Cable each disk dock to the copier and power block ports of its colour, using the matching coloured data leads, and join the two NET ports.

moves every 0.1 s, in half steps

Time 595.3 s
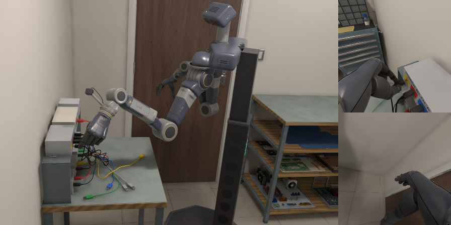C522 R506683780500600500404500529096t515488623i521606624m504606625r487607622l472604602e574686742 L427662545445583494490500599000t516464625i516442625m507455562r490457556l478458551e508667606

L498496499
L497498501
L497498501
L496498500
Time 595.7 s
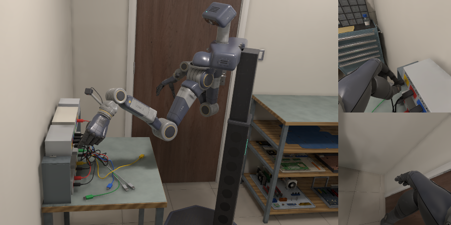C522 R507683780500600500404500529096t515488623i521606624m504606625r487607622l472604602e574686742 L427662545445583494489500599000t516464625i516442625m507455562r490457556l478458551e507667606

L493496502
L495496502500502500500
hold
L497498501
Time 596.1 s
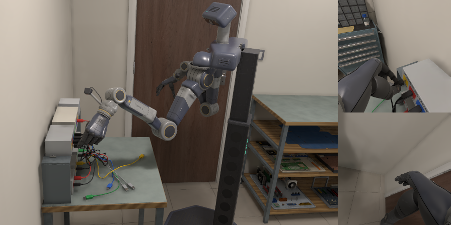C522 R507683780500600500404500529096t515488623i521606624m504606625r487607622l472604602e574686742 L426662545445584495490500599000t515464625i516442625m507455562r490457556l478458551e507666605

hold
Lt502477491i504521491m500500501
L495498502t504467484i506530484
L493498502t504465483i506532483
L490500503t505465482i507532482
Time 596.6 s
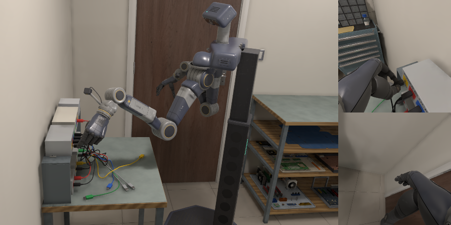C522 R507683780500600500404500529096t515488623i521606624m504606625r487607622l472604602e574686742 L426662544445584494489500599000t515463624i516442625m507455563r490457556l478458551e506666605

L489500502
L488500504
L488500504
L488500504
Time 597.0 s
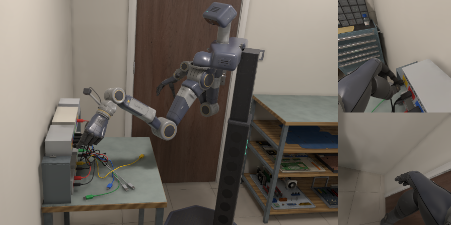C522 R507683780500600500404500529096t515488623i521606624m504606625r487607622l472604602e574686742 L426662544446584494489500599000t514462624i516442625m507455563r490457556l478458551e506666605

L485500505
hold
hold
L486498503t507464481i507535480m500500499
Lt508463479i508537478
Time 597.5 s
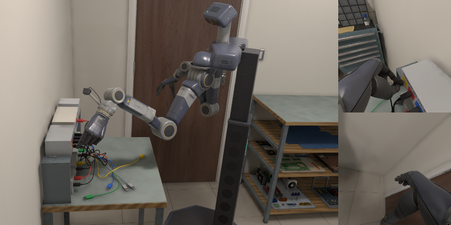C522 R507683780500600500404500529096t515488623i521606624m504606625r487607622l472604602e574686742 L425662544446584494489500599000t513462624i516442625m507455563r490457556l478458551e506665605

L485500505t508462479
L485502507
L485504507
L483506506
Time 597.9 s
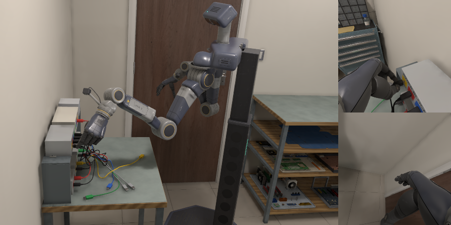C522 R507683780500600500404500529096t515488623i521606624m504606625r487607622l472604602e574686742 L425662544446584494489500599000t513462624i516442625m507455562r490457556l478458551e506665605

L483504506
L483500506
hold
hold
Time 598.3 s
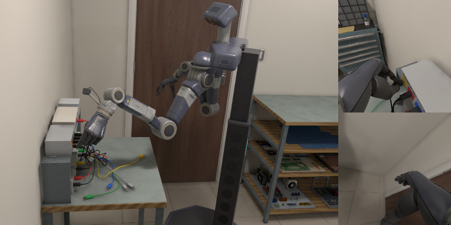C522 R507683780500600500404500529096t515488623i521606624m504606625r487607622l472604602e574686742 L425662544446584494489500599000t513462624i516442625m507455562r490457556l478458551e506665605

Lt510462479
hold
Lt511459476i510540475
L483500505t511457473i510542472
L483498505i510542471
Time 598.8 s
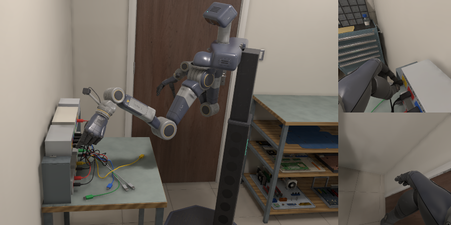C522 R507683780500600500404500529096t515488623i521606624m504606625r487607622l472604602e574686742 L425662544446584494489500599000t513462624i516442625m507455562r490457556l478458551e506665605

Lt511457473
L482498504
L481500506
Lt509458473
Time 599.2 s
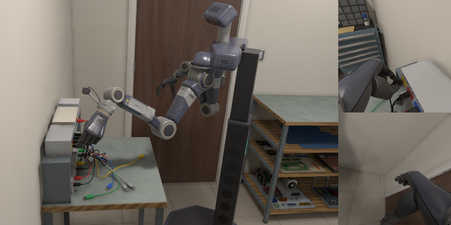C522 R507683780500600500404500529096t515488623i521606624m504606625r487607622l472604602e574686742 L425661544446584494489500599000t513460623i516440625m507455562r490457556l478458551e505665605

L481502506
L479500505
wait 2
Lt512460475i510546470
hold
L486502503499502502500t512463478i510544474
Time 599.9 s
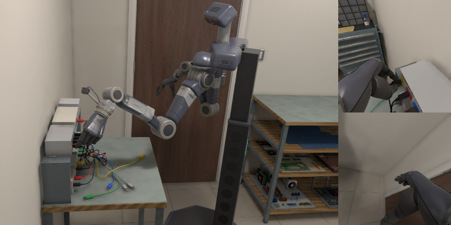C522 R507683780500600500404500529096t515488623i521606624m504606625r487607622l472604602e574686742 L424661545446584494489500599000t510458622i515439625m507455562r490457556l478458551e505665605

L494502504499498504500t512466481i509540477
L500500504498494506500t511469484i508538481
L500500504t509471485i507536482
Lt509472486i507534483
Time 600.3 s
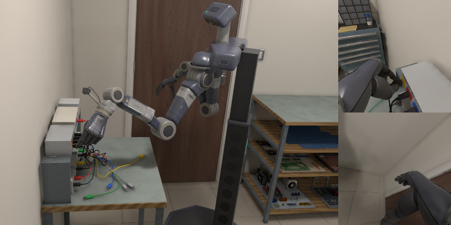C522 R507683780500600500404500529096t515488623i521606624m504606625r487607622l472604602e574686742 L425662545444583491485500599000t511459623i515439626m507455562r490457556l478458551e506666606

Lt509472487i507533484
Lt508473487i506532485
L497500503501500503500t508475489i505528487
L499500504500498513500t507479491i504524490
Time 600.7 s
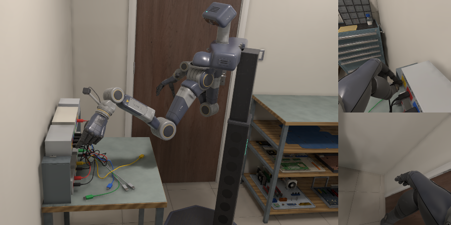C522 R506683780500600500404500529096t515488623i521606624m504606625r487607622l472604602e574686742 L425662545444582491484500599000t512461623i516440626m507455562r490457556l478458551e506666606

L500502504495496524500t507482493i503521492
L500502504494496528500t506484494i501519492
L499500504493496530500t505486495i500518493
L501502503493496530500i503516495
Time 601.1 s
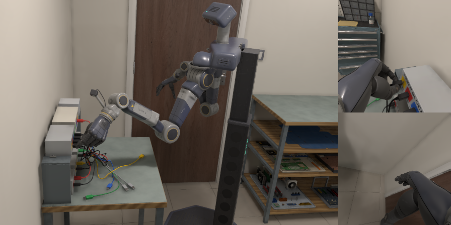C522 R506683780500600500404500529096t515488623i521606624m504606625r487607622l472604602e574686742 L425662545430570486480500598000t512462624i515440626m507455562r490457556l478458551e511672611

L501502503494496528500t507487496i503515495
L499500502498496518500i502514495
Lt506488496i502514495
Li502513496
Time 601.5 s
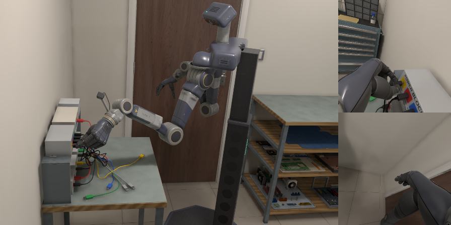C522 R507683780500600500404500529096t515488623i521606624m504606625r487607622l472604602e574686742 L425662545422560483478499597000t514462624i516441626m507455562r490457556l478458551e515675615

Li502512496
Lt505483494i503516494m500500501
Lt507470486i506530486m500501502r500500501l501501501
Lt509457474i509542474
L495496502t509456473i509542473m500500501
L492496504i510541473m500499499r500499499l500499500
L490496503l500499499
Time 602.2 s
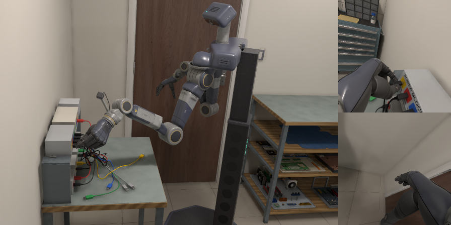C522 R507683780500600500404500529096t515488623i521606624m504606625r487607622l472604602e574686742 L425662545422560482477499597000t513460623i516440626m507455564r490457557l479459552e515675615

L490498503t510459474i510543472
L488498504
hold
L486498503
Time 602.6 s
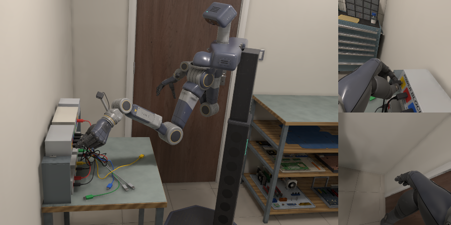C522 R507683780500600500404500529096t515488623i521606624m504606625r487607622l472604602e574686742 L424662545422560482477499597000t512459623i515439626m507455563r490457556l478458551e514675615

hold
Lt511462476i511545471
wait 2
L486496503
L485494505
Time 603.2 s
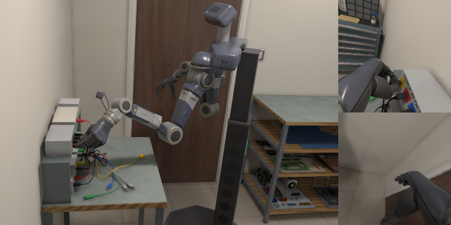C522 R507683780500600500404500529096t515488623i521606624m504606625r487607622l472604602e574686742 L424662545422560482477499597000t512458623i515439626m507455563r490457556l478458551e514675615

L485494507
L485494507
L485496507
L483498506
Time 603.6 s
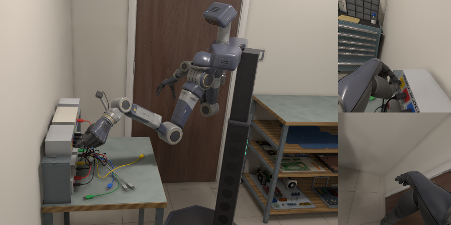C522 R507683780500600500404500529096t515488623i521606624m504606625r487607622l472604602e574686742 L424661545422560482477499597000t512457622i515438626m507455563r490457556l478458551e513675615

hold
L483496506
Lt511464478i511547470
hold
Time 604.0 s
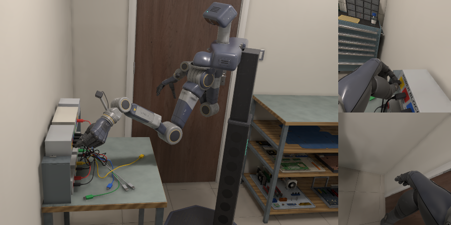C522 R507683780500600500404500529096t515488623i521606624m504606625r487607622l472604602e574686742 L424661545422560482476499597000t512457622i515437626m507455563r490457556l478458551e513675615

hold
L493500502t506481491i505527489
L503500499t500501500i500501500
L511502500498502506500t500501500i500498500
L518506502497498508500t500501500i500497500
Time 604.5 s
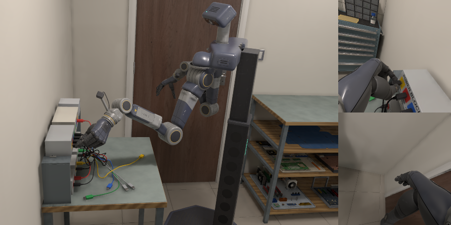C522 R506683780500600500404500529096t515488623i521606624m504606625r487607622l472604602e574686742 L424662545421559482478499597000t511460623i515436626m507455563r490457556l478458551e515676615

L529506502498496510500t500502500i500496500
L533506502499496508500t501508500i500495500m500500502r500501502l500501501
L523504500498496506500t502510501i500498500m500501506r500500504l500501503
Lt503509501i500502500r500501504l500501503
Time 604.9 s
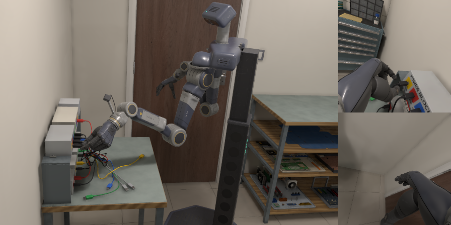C522 R506683780500600500404500529096t515488623i521606624m504606625r487607622l472604602e574686742 L429663545419554479475499597006t512465623i515432626m507455564r490457557l478459551e520679619

Lt502505501m499500506r500503504l501502506
Lm499500503r500503504
L501498503r500501504l500500503
Lm500500502r500499503l500500502
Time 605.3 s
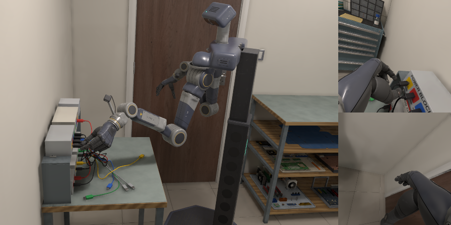C522 R506683780500600500404500529096t515488623i521606624m504606625r487607622l472604602e574686742 L429663545418554478474500597012t514472624i515434626m506456570r490460562l479461557e520679619

Lm500500502r500500502l500500502
L503498503m500500502r500500502
L503498503m500500502
hold
Lm500500502
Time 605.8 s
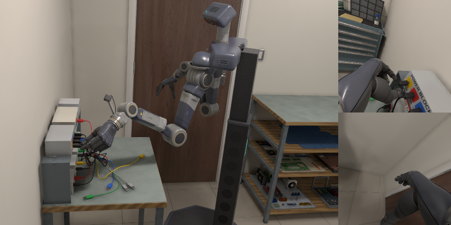C522 R506683780500600500404500529096t515488623i521606624m504606625r487607622l472604602e574686742 L430663546418554478474500597011t514472624i515434626m506456573r490460566l478461560e520679619

hold
L502498501500496500500t501496500i501507499
L499498504500490500500e495496496
L498496506500490500500t500496500i500506500
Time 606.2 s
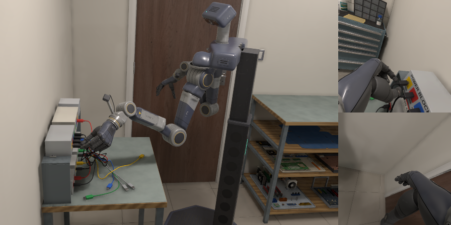C522 R506683780500600500404500529096t515488623i521606624m504606625r487607622l472604602e574686742 L429663546420554475470500595005t515469624i516440625m506456574r490460566l478461560e519679619

L501496503500494500500t500496500i500504500
L502498501i500504500
Lt500496500i500505500
L503498499500504500500t500496500i500499500
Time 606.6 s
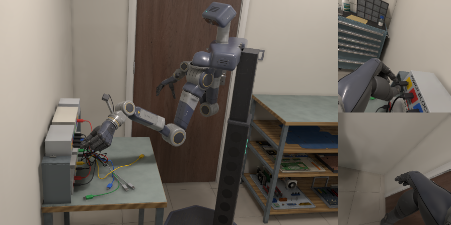C522 R506683780500600500404500529096t515488623i521606624m504606625r487607622l472604602e574686742 L429663546420554474469500595000t515465624i516444626m506456574r490460566l478461560e519678619

L501498498500510500500t500496500i500499500
L501498498500510500500t500498500
L503498499500506500500t501497499i501508498m500500499
Lt501495498i502511497m500500497r500500497l501500497
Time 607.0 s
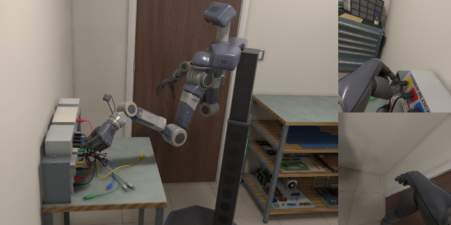C522 R506683780500600500404500529096t515488623i521606624m504606625r487607622l472604602e574686742 L429663546419554479474500597000t515463624i516445625m506456574r490460566l478461560e520679618

hold
Lt501494498m500500497r500500497
Lt501492497i501508497m500500497r500500497l500500498
L497496503t501491497i501509497m500500497l500500498
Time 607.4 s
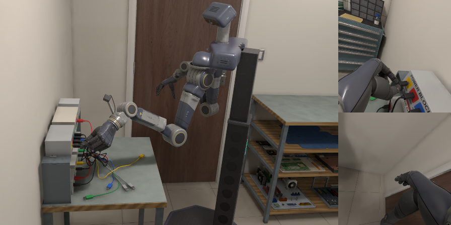C522 R506683780500600500404500529096t515488623i521606624m504606625r487607622l472604602e574686742 L429663545419554479474499597000t515463624i517446625m506456570r490460562l479461557e520679618

L494496504t501490497i502510496m500500497r500499498
L492496505t501489497i502511496m500500497r500499498l500499498
L487496506t501489496i502512495
L485498505t501487496i502514495m500500498r499499498
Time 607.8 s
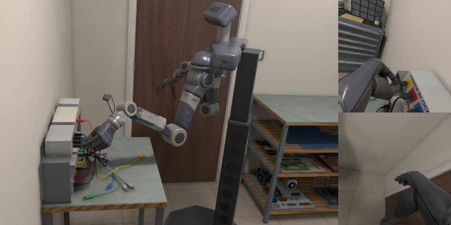C522 R507683780500600500404500529096t515488623i521606624m504606625r487607622l472604602e574686742 L429663546419554478473499596000t514462624i516446625m506456567r490459559l479460554e519678618

L483498505t502486495i503515494l500499499
L483500506
L481502506t502484494i503517493m500500498r500499498l500499498
L479500505t503483494i503518492
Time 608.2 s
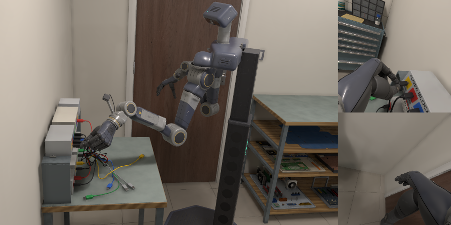C522 R507683780500600500404500529096t515488623i521606624m504606625r487607622l472604602e574686742 L429663546419554478473499596000t514462624i516447625m506456565r490458558l478459552e519678618

L479498505t502482493i503519491
hold
L479502505m500499499r500499499l500500499
hold
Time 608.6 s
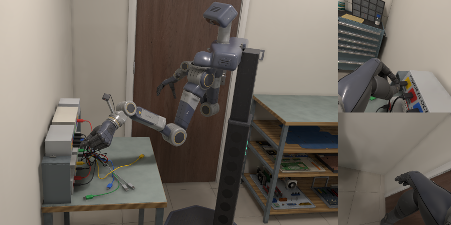C522 R507683780499600500404500529096t515488623i521606624m504606625r487607622l472604602e574686742 L429663546419554477473499596000t514462624i517447625m506455564r490457556l478458551e518678618

hold
L482500504
L483500500
L480500501
hold
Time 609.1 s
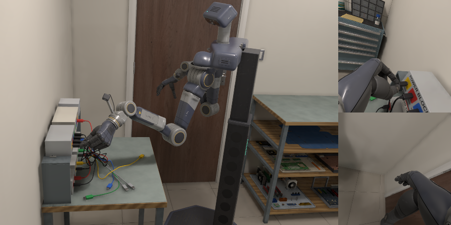C522 R507683780500600500404500529096t515488623i521606624m504606625r487607622l472604602e574686742 L428662545419554478473499596000t514462624i517447625m506455563r490457556l478458551e518678618

L479502505
L478504507
L478502507
L479498505
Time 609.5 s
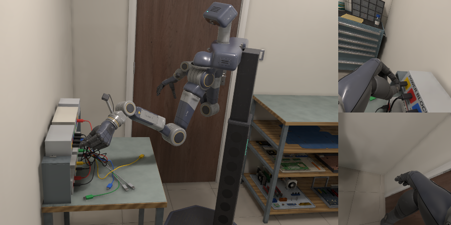C522 R507683780499600500404500529096t515488623i521606624m504606625r487607622l472604602e574686742 L428662545419554477473499596000t514461624i517447625m506455563r490457556l478458551e518678618

L479500505
L478502507
hold
hold
L490500503t503485494i503516493l500500501
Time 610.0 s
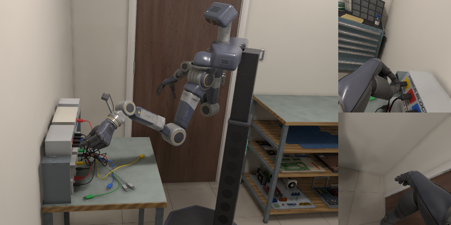C522 R507683780499600500404500529096t515488623i521606624m504606625r487607622l472604602e574686742 L428662545419554477473499596000t514461624i517447625m506455563r490457556l478458551e518678617

L502498501t502495498i501505498m500500502r500500503l501502502
L512490502t501507500i499491500m500501506r500504506l501501504
L523480508t499511500i496486500m500503509r500504507l501501505
L546476515t500513501i497485500m500502508r500502506l500501504
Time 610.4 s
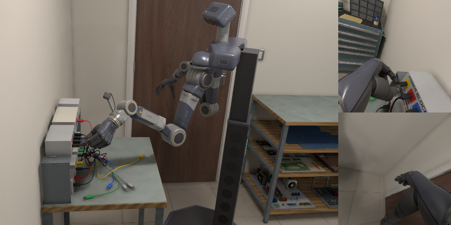C522 R506683780500600500404500529096t515488623i521606624m504606625r487607622l472604602e574686742 L430661546419554479474500597002t515466623i517441625m506456569r490460562l478460555e519678618

L563474519t500507501i498492501m500500505r500500504l500500502
L578478526m500500502r500500502l500500502
L585484535501500498500m500499501r500500502
L587490541502498494500i500501500l500500502
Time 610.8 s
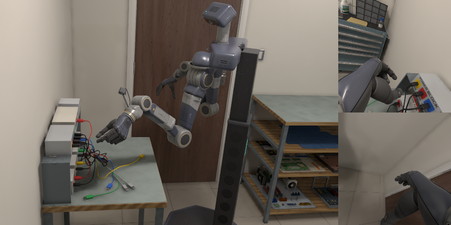C522 R507683780500600500404500529096t515488623i521606624m504606625r487607622l472604602e574686742 L446656552419554479474500597013t515473624i515432626m506457574r490460565l478460558e527682623

L586496544503498491500
L581502551502498488500l501500501
L575508562502498488500
L560518573504498489500l501501501
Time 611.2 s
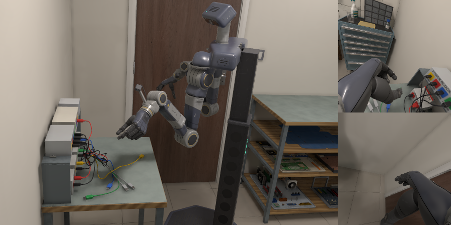C522 R506683780500600500404500529096t515488623i521606624m504606625r487607622l472604602e574686742 L464657563424561478472500596013t515473624i515433626m507456574r490460566l479460559e537686632

L545524580504498489500
L532530586503498491500
L523534589503498491500
L519538588504498489500
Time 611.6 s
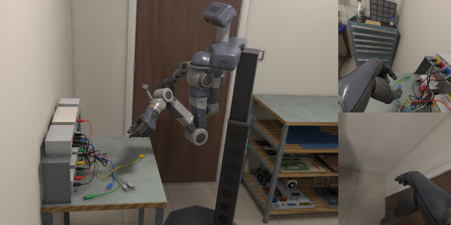C522 R506683780500600500404500529096t515488623i521606624m504606625r487607622l472604602e574686742 L472663582429567478471500596013t515473624i515433626m507456574r490460567l479461560e550686642

L516544585504498489500
L508554577504498489500
L500564568504498489500e542490513
L494566551503498491500
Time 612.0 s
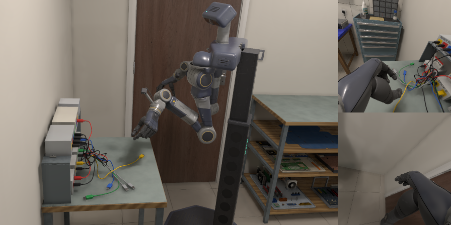C522 R507683780500600500404500529096t515488623i521606624m504606625r487607622l472604602e574686742 L474675600436574479469500595013t515473624i515433626m507456574r490460567l479461560e561684646

L491562535503498492500
L491550524502498494500
L494534515
L498518506
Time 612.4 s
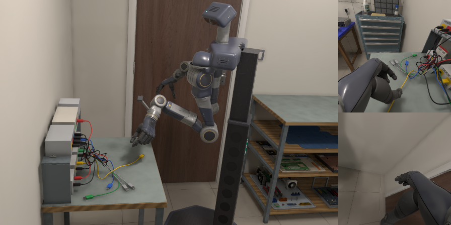C522 R506683780500600500404500529096t515488623i521606624m504606625r487607622l472604602e574686742 L472687606439576479467500594013t515473624i515433626m507456574r490460567l479461560e564683647

hold
L503500499
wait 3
L501500498
L499500497
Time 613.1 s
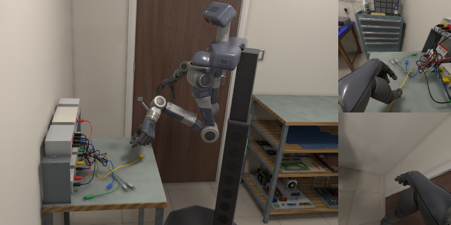C522 R506683780500600500404500529096t515488623i521606624m504606625r487607622l472604602e574686742 L472688606439576479467500594013t515473624i515433626m507456574r490460567l479461560e565683647

hold
hold
L503500499
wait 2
Le501502492
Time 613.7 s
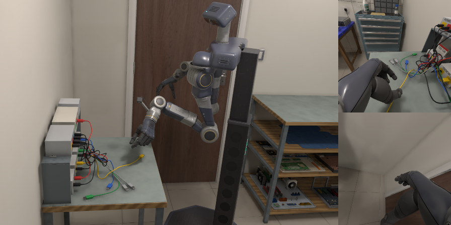C522 R506683780500600500404500529096t515488623i521606624m504606625r487607622l472604602e574686742 L472688606439576479467500594013t515473624i515433626m507456574r490460567l479461560e564683647

hold
Le499502485
hold
L502498501500504500500t500499500i500501500e506500485
